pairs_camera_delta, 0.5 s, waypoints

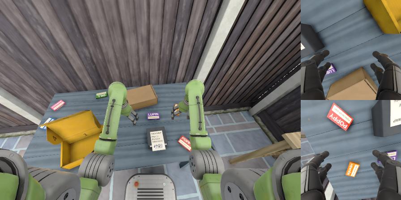R 204 104 726, 0 62 78, -100 -7 6, 108, tips 18 -62 147, 18 62 147, -18 62 147, -18 -62 147. L -149 116 718, 0 62 79, -94 -26 20, 108, tips 18 62 147, 18 -62 147, -18 -62 147, -18 62 147. Base. Head 0 52. Camera 1552, 0 -61 -79

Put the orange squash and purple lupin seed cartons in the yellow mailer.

R: position x=+4 y=-45 z=+43 rotation rx=+0.7 ry=+5.4 rz=+7.1 grip=-21 thumb thumb_x=+0 thumb_y=+11 thumb_z=+0 index index_x=+0 index_y=-10 index_z=+0 middle middle_x=+0 middle_y=-8 middle_z=+0 ring ring_x=+0 ring_y=+10 ring_z=+0 | L: position x=+75 y=-27 z=+28 rotation rx=+0.1 ry=+18.6 rz=+23.6 grip=-21 thumb thumb_x=+0 thumb_y=-9 thumb_z=+0 index index_x=+0 index_y=+10 index_z=+0 middle middle_x=+0 middle_y=+8 middle_z=+0 ring ring_x=+0 ring_y=-9 ring_z=-1 | base forward=+0 left=+0 turn_left=+0.0
